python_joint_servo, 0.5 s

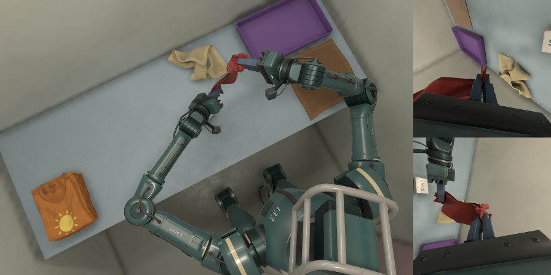R joints 82 31 -45 103 65 -77 -66, 555 -53 1206, 67 55 -50, 39 31 87, 5. L joints 89 40 -96 100 81 -24 -123, 568 17 991, 48 -72 -50, 34 68 -65, 4. Torso joints 359. Base. Camera 302 196 2061, 12 -6 -99, -44 -90 0
right.servo_j([1.436, 0.533, -0.791, 1.803, 1.133, -1.337, -1.148])
right.gripper.move(0.005)
left.servo_j([1.555, 0.701, -1.674, 1.737, 1.418, -0.412, -2.153])
left.gripper.move(0.004)
torso.move(0.359)
base.move(0.000, 0.000, 0.000)

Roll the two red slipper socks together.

right.servo_j([1.397, 0.608, -0.780, 2.007, 1.082, -1.396, -0.981])
right.gripper.move(0.000)
left.servo_j([1.537, 0.708, -1.649, 1.723, 1.526, -0.413, -1.919])
left.gripper.move(0.000)
